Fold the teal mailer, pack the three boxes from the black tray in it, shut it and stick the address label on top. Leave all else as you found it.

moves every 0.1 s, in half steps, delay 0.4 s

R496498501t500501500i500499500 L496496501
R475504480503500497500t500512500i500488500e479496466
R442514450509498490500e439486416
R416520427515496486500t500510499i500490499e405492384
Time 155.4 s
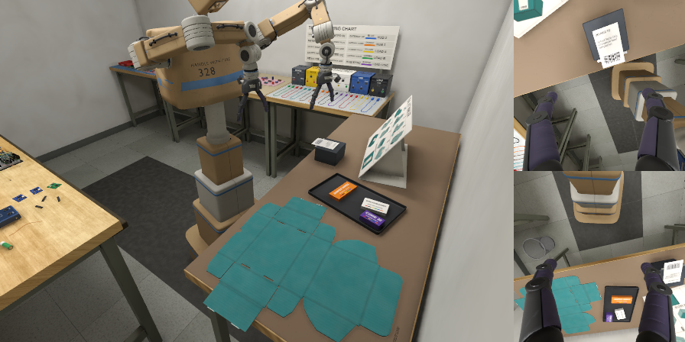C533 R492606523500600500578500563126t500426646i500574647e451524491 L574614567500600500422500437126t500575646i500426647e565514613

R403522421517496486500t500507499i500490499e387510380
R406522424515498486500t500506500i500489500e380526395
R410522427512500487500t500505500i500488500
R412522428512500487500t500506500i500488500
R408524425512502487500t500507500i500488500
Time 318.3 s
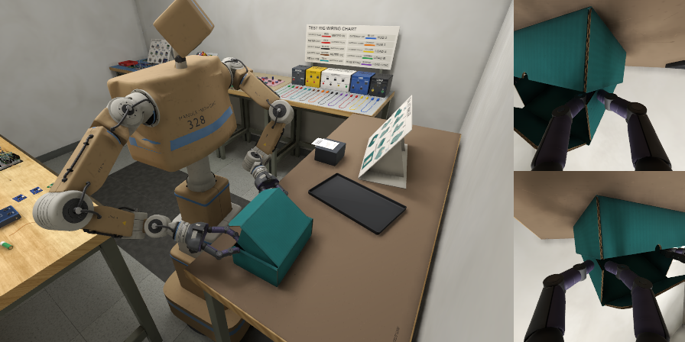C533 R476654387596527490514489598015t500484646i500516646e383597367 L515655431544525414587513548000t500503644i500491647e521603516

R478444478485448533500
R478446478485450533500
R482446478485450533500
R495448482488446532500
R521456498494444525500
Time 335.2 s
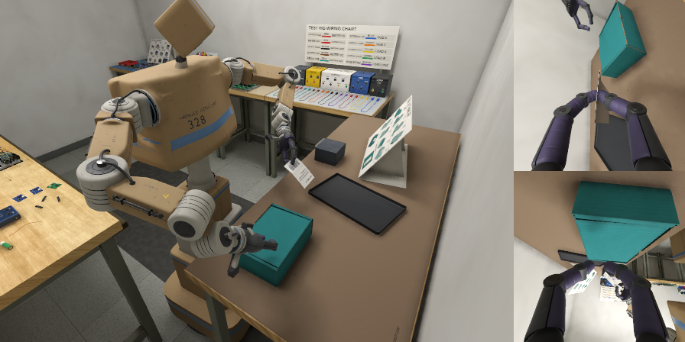C533 R501641378545567559417507556013t500484646i500514647e419577362 L526636467509531406463589526000t500503644i500493646e535589581

L460498399e489516389
L460500401502498501500e479514393
L460500401e472512397
L459498399e463510398
L460500399e457508403
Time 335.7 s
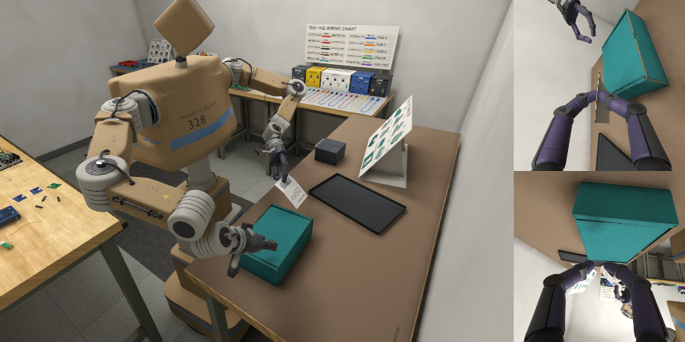C533 R500641378545567559417507555013t500484646i500514647e419577362 L516637439510532406462589526000t500503644i500493646e537596552

L460498399499498502500e450506407
L470500428e458504432
L486498466
hold
Lt500481489i500534476
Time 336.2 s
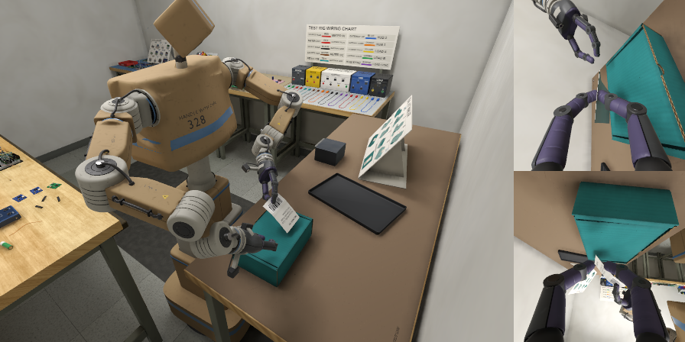C533 R500641378545567559417507556013t500484646i500514647e419576362 L506637412511533406462589527000t500503644i500493646e529599525

Lt500487494i500527484
Lt500491496i500522488
hold
R498498506 L501498504i500521488
hold
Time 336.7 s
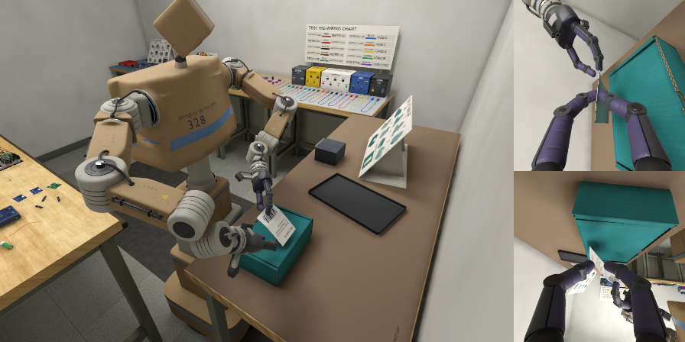C533 R501641378545567559417507555013t500484646i500514647e419576362 L502637403511533406461588526000t500504644i500493646e524600517

hold
L499498504
hold
L497502503
L492520504
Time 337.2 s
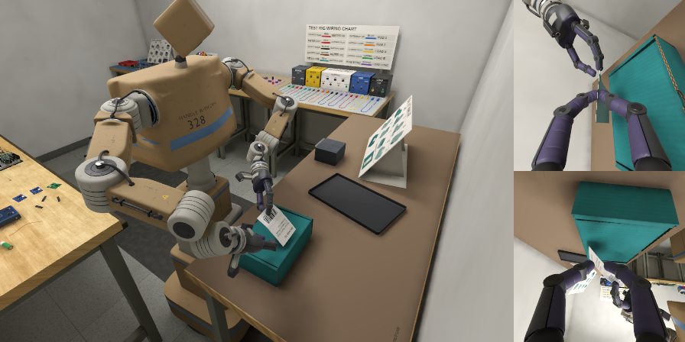C533 R500641378545567559417507555013t500484646i500514647e419577362 L502638403511533406461588526000t500505645i500493646e524600517

L490538505501500503500
L487542508507500511500
R501498511 L484536510512500521500
R516502536 L486532510519500527500
R528508559 L489528509519500527500e499496496
R531520567 L494514506513500519500t500488494i500524486
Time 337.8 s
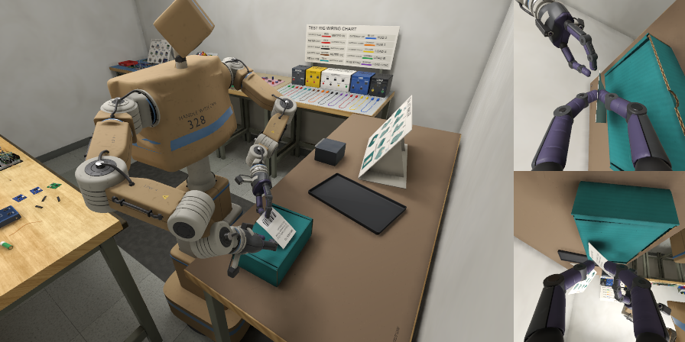C533 R500641378545567559417507555013t500484646i500514647e419577362 L501642403511533406461588527000t500505645i500493646e522602517

R524532558 L499502504t500490495i500521488
R511544545
R501548530
R495542517 L497496503
R496532511
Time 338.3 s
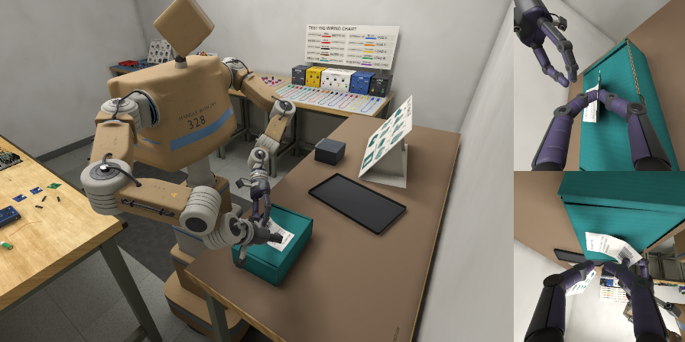C533 R506645389545567559417507555013t500484646i500514647e422581364 L498651405503547412444574537000t500505645i500493646e522604517

R497526510
R495526509 Lt500488494i500523486
R496522507i500504502 Lt500484492i500527483
Ri500506504 Lt500481489i500530480
R497518501t500501500i500506504 Lt500478487i500533477
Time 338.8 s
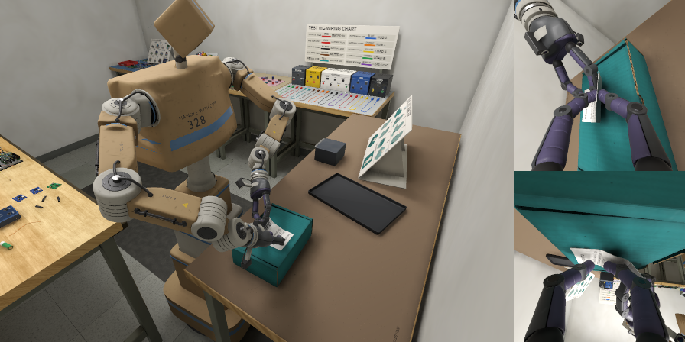C533 R507654394545566559417507555012t500484646i500513646e423586365 L498651405503547412444574538000t500505645i500494646e522604517

Rt500504499i500501502 Lt500475485i500536473
Rt500508497i500496500 L500486500t500481490i500528482
L511472493t500495498i500509496
L521462488t500502500i500499500
Rt500502500i500503503 L523464486t500504500i500497500
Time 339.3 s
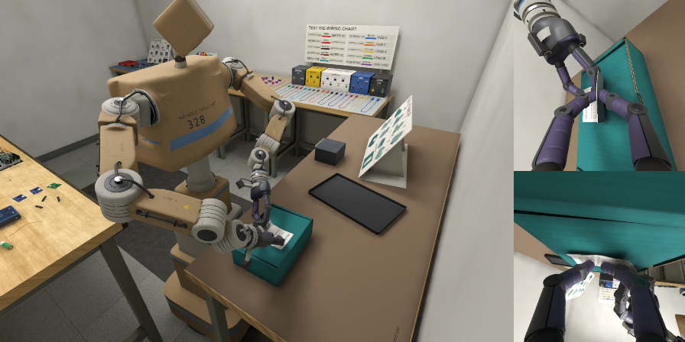C533 R507656395546566560417508555008t500485646i500510643e423587365 L498651405503547412444574538000t500506645i500495646e521604517

Rt500500501i500506503 L516468490t500502499i500494500
Rt500499501i500507504 L511472493t500511498i500481500
Rt500498501i500508504 L510476495t500523496i500471500
L507482498t500533494i500465500
Rt500497501i500509504 Lt500534493i500470500
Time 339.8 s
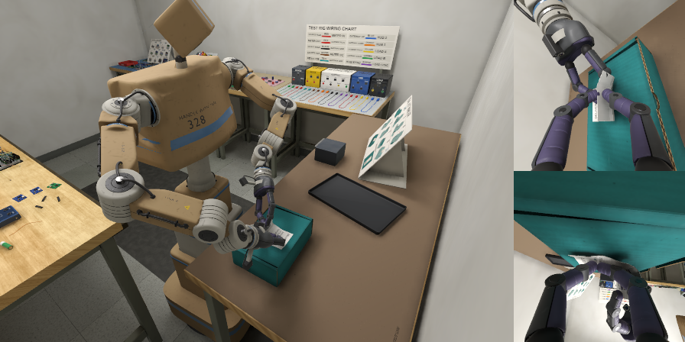C533 R507656395546566560417508555000t500489644i500503642e423588365 L502646402503547412444574538008t500516648i500492646e523601516

Lt500527494
L501502504
Ri500508503 Lt500506499
L499498508t500500502
R493516502t500496502 L494492513t500496503
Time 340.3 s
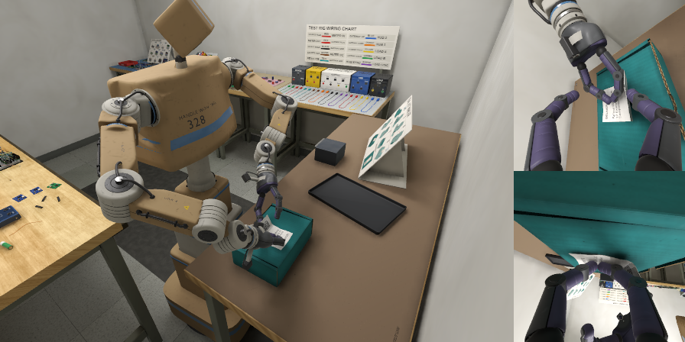C533 R507656395546566559417509555000t500489644i500505643e423588365 L504642401503547412445574537082t500555643i500456647e523599515

R495516503 L490486518t500493503
R496516501 L488484519t500490503
L486484517t500490503
L487482515e509488505
R496516501 L489482513
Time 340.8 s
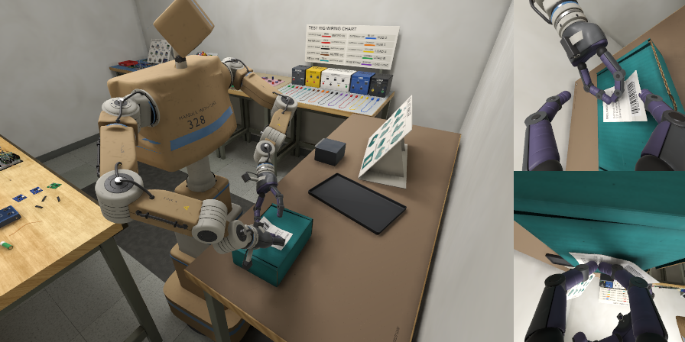C533 R507656395547565559417509555000t500489644i500506643e423588365 L503642401503546411444574537103t500566642i500447647e523599515

L493490510
L496496505t500499500
hold
hold
R495494503 L511496539498500499500
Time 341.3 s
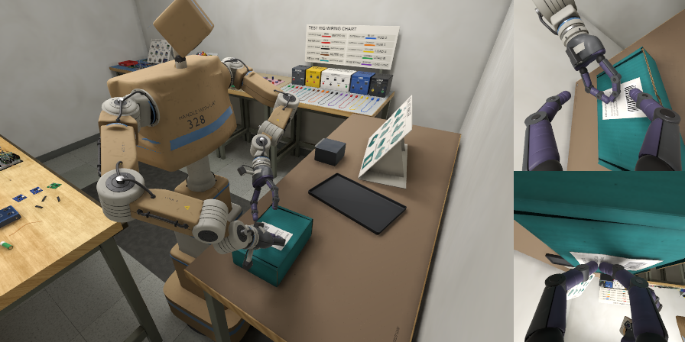C533 R507656395546566560417509555000t500490644i500507643e424588366 L500638405503547412445574537091t500555646i500447647e526597517

R492472504 L524496577497500497500
R483462515 L532494598497500495500e543500589
R468466530i500503501 L528492599495500494500e537492587
R458484535 L524492598495500494500
R459498535502498501500 L526494596495500494500
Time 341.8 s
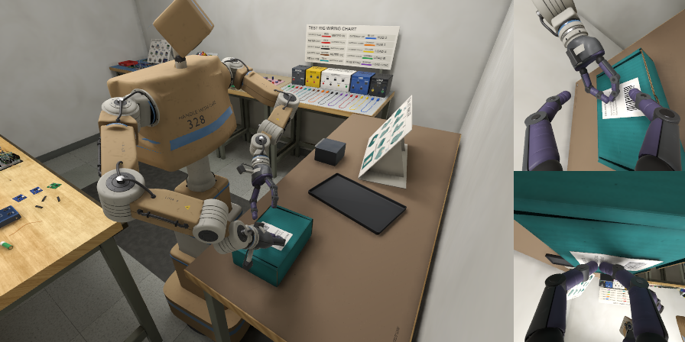C533 R507656394546566559417508555002t500489644i500508644e424587366 L501638407503547412445574537090t500554646i500447647e527597520

R473514525 L531496596497500495500
R488524513 L531496596497500495500e510494602
R496528505 L531496596495500494500e504490602
R497524503 L527496588
R497494501 L516496555
